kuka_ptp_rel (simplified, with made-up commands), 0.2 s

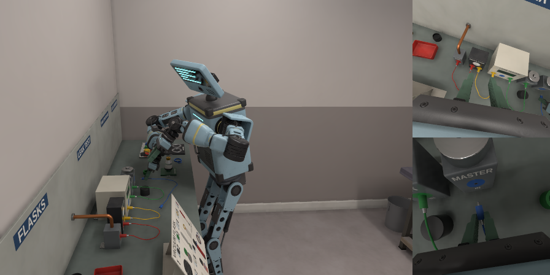R joints 78 34 -101 116 36 -85 107, 410 -144 856, 41 -13 -90, -27 -96 1, 13. L joints 113 71 -86 126 73 -73 48, 472 300 1174, 63 -10 -77, -17 -98 -1, 31. Torso joints 504. Base. Camera 779 1719 1776, -37 -87 -32, -93 38 2

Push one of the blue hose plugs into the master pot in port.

R: GRIP(0.2)
